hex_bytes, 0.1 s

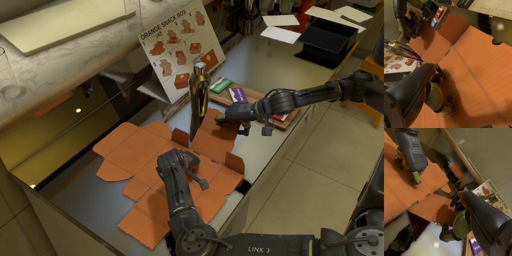R 121 826 894, -19 96 23, -93 -25 26, 29, tips 16 17 107, 16 78 107, 6 44 74, -10 41 66, -22 39 60. L -30 911 762, -20 97 15, -55 1 -83, 29, tips 14 -17 107, 16 -78 107, 6 -44 75, -10 -41 66, -22 -39 59. Base. Camera 911, -1 67 74, 100 1 0

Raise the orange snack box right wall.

8258207C77C87BF806B7080C7F9800800800800800800800800800800800800800800800800800800800A69800800800800800800800800800800800800800800800800800800
